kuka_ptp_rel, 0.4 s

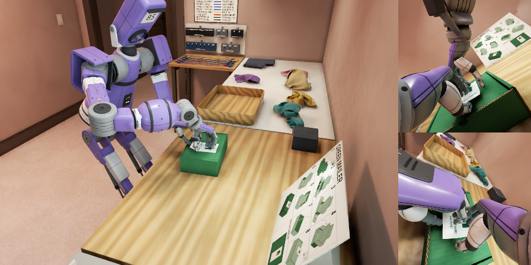R joints 99 41 -81 98 87 -56 -20, 509 -58 90, 0 -4 -100, 30 95 -4, 49, tips 15 14 125, 21 78 125, 4 79 125, -12 80 122. L joints 46 -2 -61 112 -50 -98 59, 461 -48 95, 49 13 -86, -83 -23 -50, 22, tips 15 -27 123, 21 -65 126, 3 -65 125, -13 -64 121. Torso joints 412. Base. Camera 1036 -959 701, -46 76 -46, 86 51 -1

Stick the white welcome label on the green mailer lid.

R: PTP_REL {A1 -0.01, A2 0.01, A3 -0.01, A4 0.05, A5 -0.04, A6 0.01, A7 0.05}
R: GRIP(57.0)
R: SET_index({index_x -0.1, index_y 1.0, index_z 0.3})
L: PTP_REL {A1 1.06, A2 0.35, A3 -1.95, A4 1.02, A5 0.34, A6 -2.50, A7 0.53}
L: GRIP(34.6)
